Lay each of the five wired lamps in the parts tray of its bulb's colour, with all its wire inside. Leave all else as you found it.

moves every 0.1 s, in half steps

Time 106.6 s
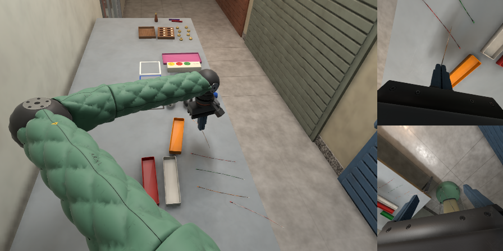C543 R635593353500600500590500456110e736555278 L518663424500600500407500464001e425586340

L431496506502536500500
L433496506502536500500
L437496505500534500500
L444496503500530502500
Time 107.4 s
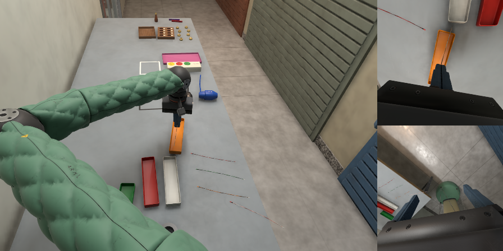C543 R635593353500600500590500456110e736555278 L496663427500600500400500504001e416585330

hold
hold
hold
hold
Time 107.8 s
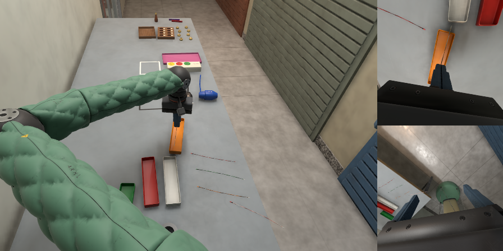C543 R635593353500600500590500456110e736555278 L495663427500600500400500504001e416585330

L500496496
hold
hold
hold
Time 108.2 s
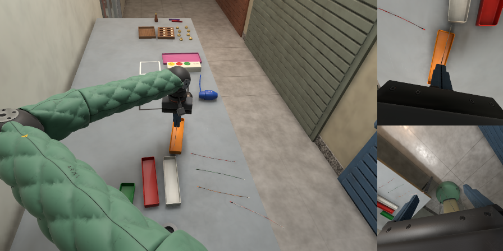C543 R635593353500600500590500456110e736555278 L495663427500600500400500504001e416585330

hold
hold
hold
hold
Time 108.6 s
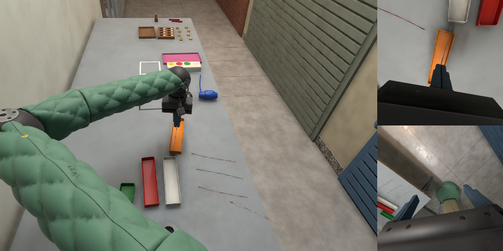C543 R635593353500600500590500456110e736555278 L495663427500600500400500504001e416585330

hold
hold
hold
L505506516
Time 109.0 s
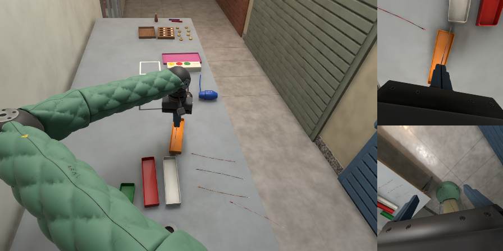C543 R635593353500600500590500456110e736555278 L495663427500600500400500504001e416585330

L507518533
L506532527e529504537
L501540506e520504524
L502542498
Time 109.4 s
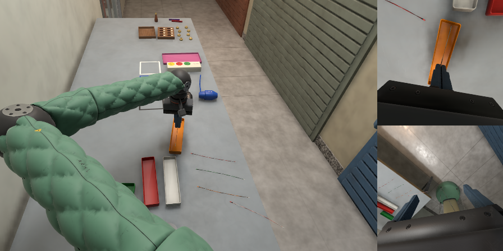C543 R635593353500600500590500456110e736555278 L496670432500600500400500504001e419585334

L500546496
L500538496
L500530496
L500518498
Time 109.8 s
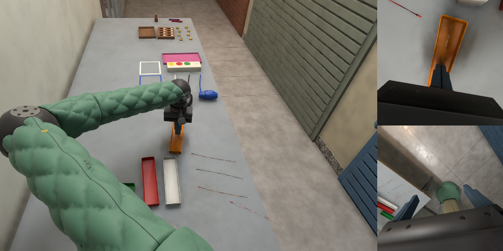C543 R635593352500600500590500456110e736555278 L496679432500600500400500504001e421587336

L500510498500500500511
hold
hold
hold
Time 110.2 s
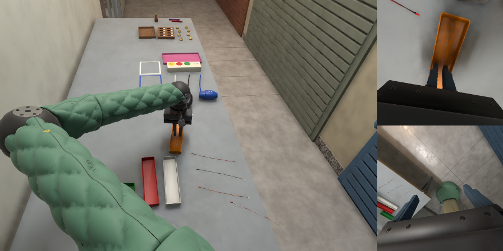C543 R635593353500600500590500456110e736555278 L496681432500600500400500504012e421588336

hold
hold
L500484498
L500470498
L500452496
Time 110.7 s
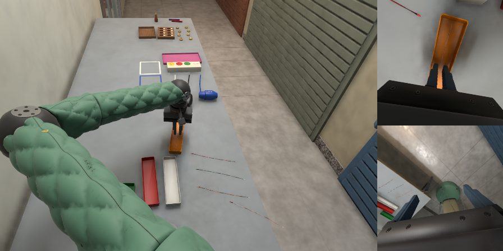C543 R635593353500600500590500456110e736555278 L496678432500600500400500504012e420587336

L503440494502502500524
L505430488502508500500
L510434481500516500500
L519456472498524500500
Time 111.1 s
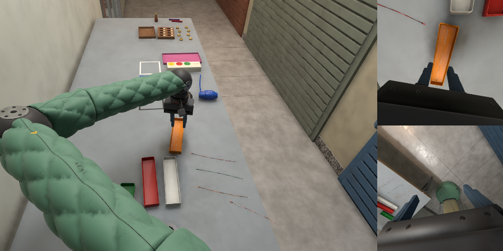C543 R635593352500600500590500456110e736555278 L497665430500600501401500511036e418585333

L524480460500528502500
L526492454500532502500
L526496450500536500500
L529496448500538500500
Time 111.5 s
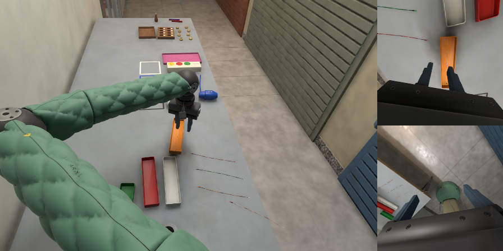C543 R635593353500600500590500456110e736555278 L503663421500600501406500534036e416585330

L529496448500536500500
L531496448498536500500
L531496448498536500500
L528496450500536500500
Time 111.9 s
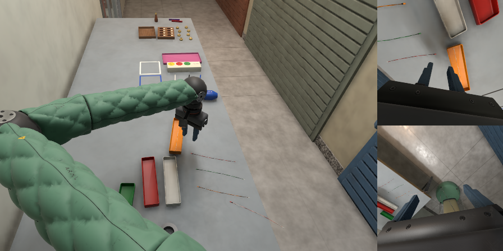C543 R635593353500600500590500456110e736555278 L509663410500600500419500559036e415585328

L528498450500536500500
L528498450500536500500
L529496448500536500500
L529496446500536500500
